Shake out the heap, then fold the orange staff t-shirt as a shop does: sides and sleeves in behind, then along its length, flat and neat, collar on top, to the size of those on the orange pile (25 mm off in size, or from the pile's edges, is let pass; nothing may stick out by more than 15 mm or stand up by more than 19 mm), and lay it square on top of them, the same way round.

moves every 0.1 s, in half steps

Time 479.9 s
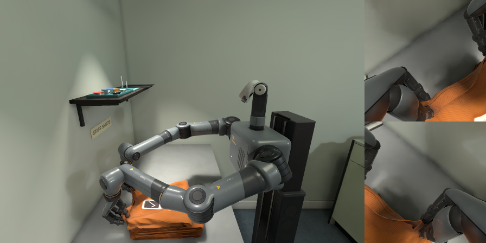C517 R434655444553585494415553493000t514539624i524550625m506552624r487547621e507589496 L438655400552585509585448498000t516465624i524450625m506449625r487452621e518602360

R500500500502500499500
hold
R500498500500500500500
hold
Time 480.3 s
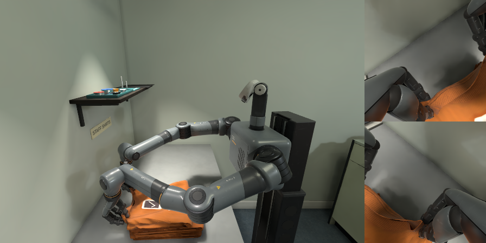C517 R434655444553584494416553493000t514539624i524550625m506552624r487547621e507589496 L438655400552585509585448498000t516465624i524450625m506449625r487452621e518602360

R500500500
hold
hold
R500502500 L500500500
R498502501 L499502503
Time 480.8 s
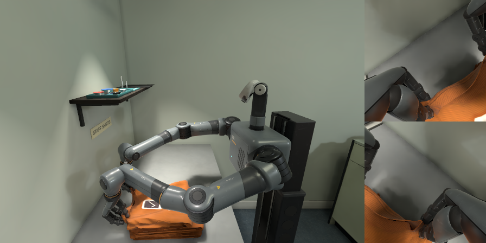C517 R434655444553584494415553493000t514539624i524550625m506552624r487547621e507590496 L438655400552585509585448498000t516465624i524450625m506449625r487452621e518602360

R496504505 L499504503
R496506505 L499506503499500498500
R496508505 L499506503
R496506505 L499504503
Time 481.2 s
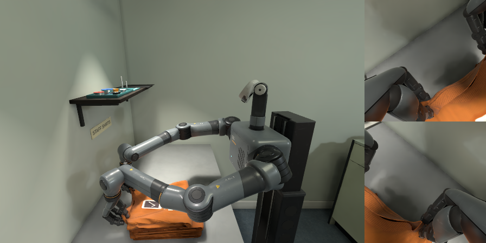C517 R433657445553584494416553493000t514539624i524550625m506552624r487547621e507590495 L438656400553584508585447498000t516465624i524450625m506449625r487452621e518602362

R496506505 L499504503
R496506505 L499504503
L499504503502500499500
R498502501
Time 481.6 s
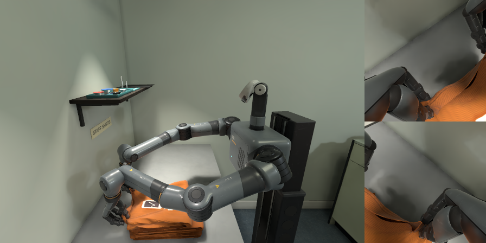C517 R433658446553584494416553493000t514539624i524550625m506552624r487547621e507591494 L438657401553584509585447498000t516465624i524450625m506449625r487452621e517603363

R498502501 L500502500
hold
L500500500
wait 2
Rt506529487r500501500 Lt504470487m500508496
Rt505518492i499493496m500499498r499507501 Lt503480493i500506498m500501498r499494500
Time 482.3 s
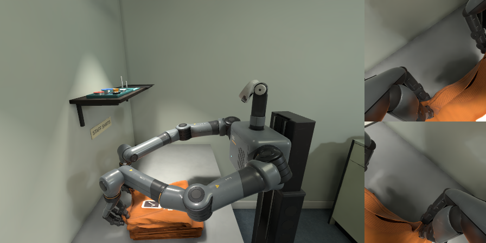C517 R432658446553584494416553493000t514539624i524550625m506552624r487548621e507591493 L438657401553584509585447498000t516465624i524450625m506449625r487452621e517603363

Rt504498498i501509500m500510500r499513501 Lt501499498i501491501m500490500r499485500
Rt503486500i502517501m500516501r498523502 Lt501510499i502482500m500486500r498479500
Rt503482500i502519500m500516500r499515499 Lt501513499i502481499m500488499
Ri501515500r499509499 Lt500513500i502484497m500488500r499492500
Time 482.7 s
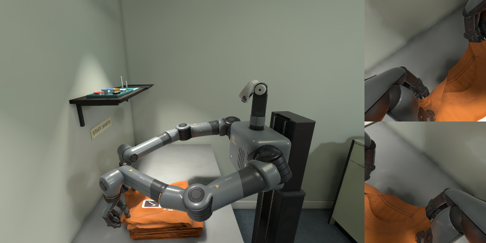C517 R432658446553584494415553493025t517526623i525567625m506568624r486568622e507591493 L438657401553584509585447498023t517474623i525434625m506436624r486432621e517603363

Rt500494500i501506499m500504500r500503498 Lt500505501i501492499r500497500
Li500498500m500496501
hold
Lt500499500i500501500
Li500501500
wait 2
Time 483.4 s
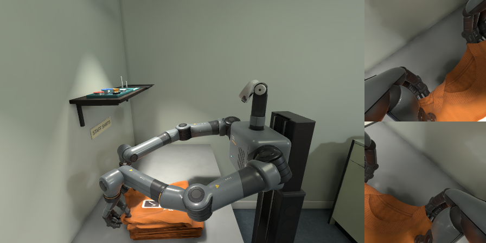C517 R432658446553584494415553493031t517523623i526570624m506570625r485570621e507591493 L438657401553584509585447498030t517476624i526430624m506430625r485430621e517603363

R494500501500500504500 L493500500500500504500
R488500503499502510500 L486502499499500510500
R480502502499502514500e501494513 L480504498499500514500
R474502503501502518500 L473504497499498519500
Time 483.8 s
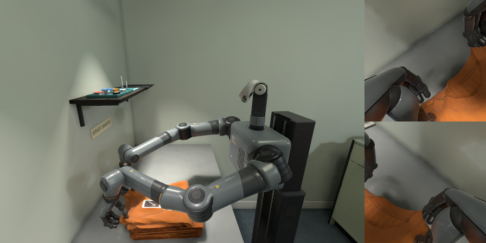C517 R429658446546588494411546494031t517523623i526570624m506570625r485570621e507591495 L434658401546588509589454498030t517476624i526430624m506430625r485430621e518603362

R471500503499502519500 L467504496499498519500
R471502503498502520500 L466504494499498519500
R470502504499502519500 L463502496500498521500
R470500504499502519500 L464500498499498519500
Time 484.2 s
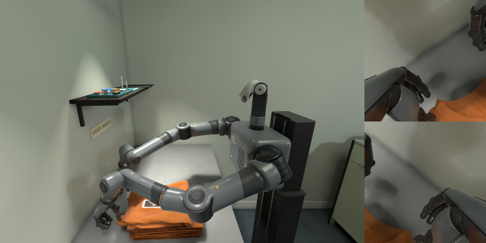C517 R422659447533594493406533495031t517523623i526570624m506570625r485570621e507591497 L425659399533594509595467500030t517476624i526430624m506430625r485430621e518604362

R477500504499502519500 L473500497498498517500
R487498505499502514500 L485498495499498514500e504500484
R500490507 L498492492
R506482510500500500500 L504480491
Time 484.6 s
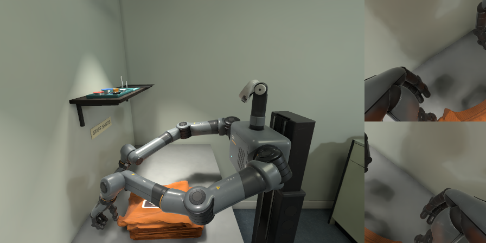C517 R419658448525596492403525495031t517523623i526570624m506570625r485570621e507591501 L422658398525596509597475501030t517476624i526430624m506430625r485430621e518604361

R510472513501500497500 L509474488501502497500
R512466516500500496500 L512466484500502496500
R514460517500498496500 L514458485500500496500
R516456516500498496500e503472526 L516456484500500496500
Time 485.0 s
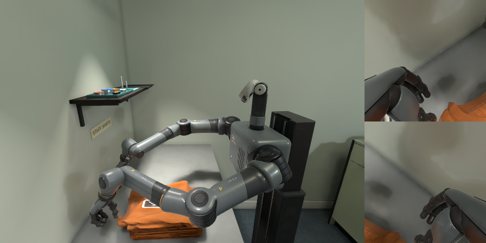C517 R422650452528596493404527495031t517523623i526570624m506570625r485570621e508587506 L425650395527596509596472500030t517476624i526430624m506430625r485430621e519601356

R518456515500500496500e502468524 L517458486
R520460514500500496500 L517460486501500495500
R521466513501500495500 L518466487
R519470510501500495500 L518470492500500496500
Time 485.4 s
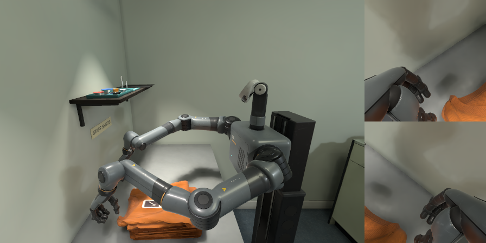C517 R426642455531595493405531495031t517523623i526570624m506570625r485570621e509582512 L429642392530595509595470500030t517476624i526430624m506430625r485430621e521599352

R521476509500500496500 L519474493500500496500
R522476506500498496500 L520476495500502493500
R523476508500498493500 L522478494500502493500
R524476509500500493500 L523476496501500495500
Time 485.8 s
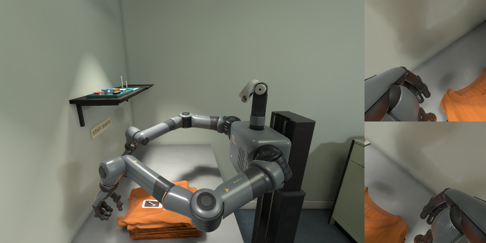C517 R431636456535594493406534495031t517523623i526570624m506570625r485570621e510579516 L434636391534594509594466499030t517476624i526430624m506430625r485430621e522597349

R527478507501500495500 L525478495500500496500
R529478506500500496500 L529480495499500494500
R531478505499498494500 L530480496500500493500
R532480507500498493500 L530480496500500493500
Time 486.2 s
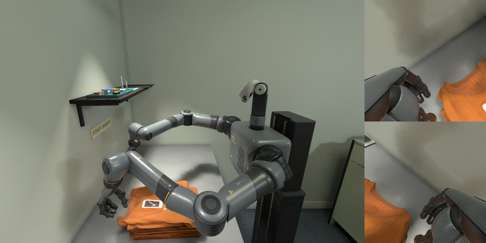C517 R438632458538592493408538494031t517523623i526570624m506570625r485570621e512577520 L440632390538592509592462499030t517476624i526430624m506430625r485430621e524596345

R532482507501500495500 L530480496
R534482506501500495500 L533482497500502496500
R535482505500500493500 L536482498500502493500
R537484504499500494500 L536482498500500493500e512492481
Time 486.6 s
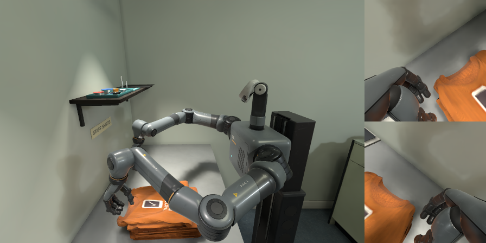C517 R445628459542591493409542494031t517523623i526570624m506570625r485570621e515574525 L448628389542590509591458499030t517476624i526430624m506430625r485430621e526595341

R538486506499500494500e514484520 L536484498500500493500e514490480
R540488505501498495500 L538486499e513490479
R539488503501498495500 L537488500500502496500e513500483
R533488502500500496500 L534490499500502496500e513502486
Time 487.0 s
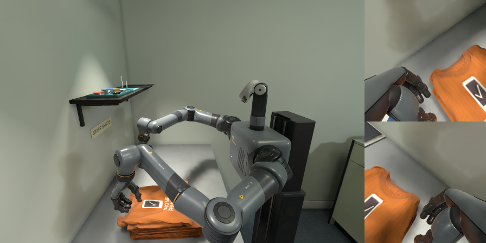C517 R454625460545589494411545494031t517523623i526570624m506570625r485570621e518572529 L456625389545589508589455498030t517476624i526430624m506430625r485430621e530594336

R526492501500500496500 L526492501500500496500e510500490
R519496501 L519496501e505496493
R510498501 L509498499501500497500
hold
